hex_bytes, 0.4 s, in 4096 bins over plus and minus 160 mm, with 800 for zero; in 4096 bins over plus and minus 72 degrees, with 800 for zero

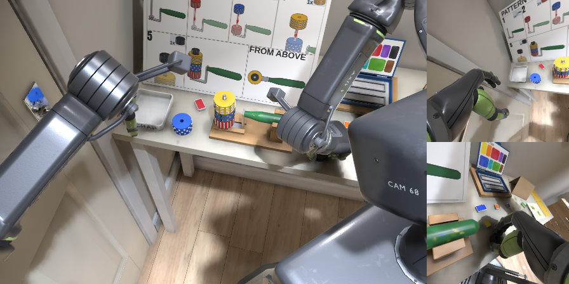R 217 750 434, 0 100 2, 88 0 48, 21, tips 15 28 124, 24 63 125, 6 64 126, -10 43 56, -22 42 51. L -169 539 397, 0 100 1, 41 1 -91, 62, tips 15 -8 125, 24 -85 125, 6 -85 125, -10 -40 66, -21 -39 60. Base. Camera 1567, -3 85 53, 100 3 0

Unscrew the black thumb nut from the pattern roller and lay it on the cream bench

7FF7FC7CA8007FE7F26D08076DD80280093280180A9297F58017E48527FE7E58288008008008008008005AF800800800800800800800800800800800800800800800800800800
